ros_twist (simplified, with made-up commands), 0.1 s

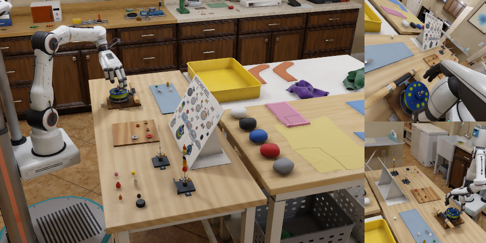R 520 149 119, 2 0 -100, 3 -100 0, 108, tips 21 1 176, 34 131 178, 8 131 178, -14 57 94, -31 56 84. Base. Camera -246 -1810 999, 46 75 -48, 85 -53 -2

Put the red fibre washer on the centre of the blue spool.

twist: {linear: {x: -0.001, y: 0.003, z: 0.024}, angular: {x: 0.00, y: 0.00, z: 0.00}}
gripper: {position: 0.109}
thumb: {thumb_x: 0.000, thumb_y: 0.000, thumb_z: 0.000}
index: {index_x: 0.000, index_y: 0.000, index_z: 0.000}
middle: {middle_x: 0.000, middle_y: 0.000, middle_z: 0.000}
ring: {ring_x: 0.000, ring_y: 0.000, ring_z: 0.000}
little: {little_x: 0.000, little_y: 0.000, little_z: 0.000}
cmd_vel: {linear: {x: 0.000, y: 0.000}, angular: {z: 0.00}}
